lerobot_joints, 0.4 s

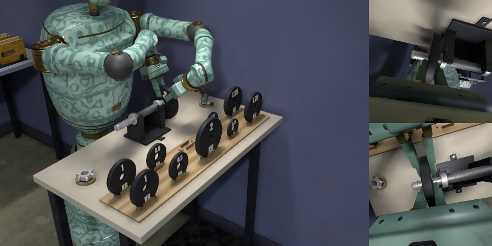R joints 103 -1 -91 116 -144 120 79, 356 57 128, 30 -2 -95, -6 -100 0, 18. L joints 102 11 -105 73 -91 131 10, 402 55 120, -75 5 -66, -6 -100 0, 18. Torso joints 273. Base. Camera 1300 -1138 809, -50 72 -48, 83 56 -2
{"right_j1.pos": 102.7, "right_j2.pos": -0.8, "right_j3.pos": -91.1, "right_j4.pos": 116.2, "right_j5.pos": -144.5, "right_j6.pos": 119.8, "right_j7.pos": 79.1, "right_grip.pos": 16, "left_j1.pos": 101.6, "left_j2.pos": 11.5, "left_j3.pos": -104.8, "left_j4.pos": 73.3, "left_j5.pos": -91.3, "left_j6.pos": 130.7, "left_j7.pos": 10.1, "left_grip.pos": 16, "t1.pos": 272.8, "forward.pos": 0.0, "left.pos": 0.0, "turn_left.pos": 0.0}

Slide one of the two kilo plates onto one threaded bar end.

{"right_j1.pos": 105.3, "right_j2.pos": 1.8, "right_j3.pos": -92.6, "right_j4.pos": 121.6, "right_j5.pos": -144.1, "right_j6.pos": 118.5, "right_j7.pos": 82.4, "right_grip.pos": 0, "left_j1.pos": 101.4, "left_j2.pos": 9.5, "left_j3.pos": -102.5, "left_j4.pos": 73.6, "left_j5.pos": -91.2, "left_j6.pos": 128.1, "left_j7.pos": 15.0, "left_grip.pos": 0, "t1.pos": 273.9, "forward.pos": -0.1, "left.pos": 0.0, "turn_left.pos": 0.0}
